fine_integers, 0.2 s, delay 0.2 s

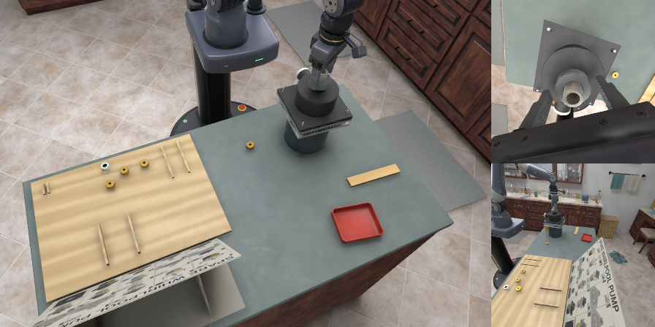R 504 129 1116, 0 0 -100, 56 -83 1, 72. Base. Camera 1113 -318 1782, -51 21 -83, 33 94 3
50357,12893,111557,29968,9248,14,7208,0,0,0

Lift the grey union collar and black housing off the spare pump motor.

50394,12965,109509,29967,9248,36,7208,4,-7,5
